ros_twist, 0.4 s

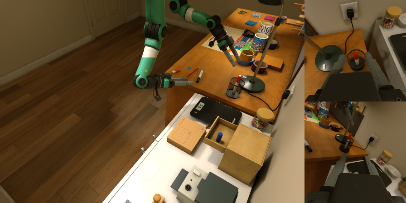R 181 -184 138, 81 55 -19, 58 -74 34, 42. L 392 45 160, 68 -26 -68, -36 -93 0, 50. Base. Camera 284 -979 752, -25 68 -69, 94 34 0

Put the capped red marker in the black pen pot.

finished: true
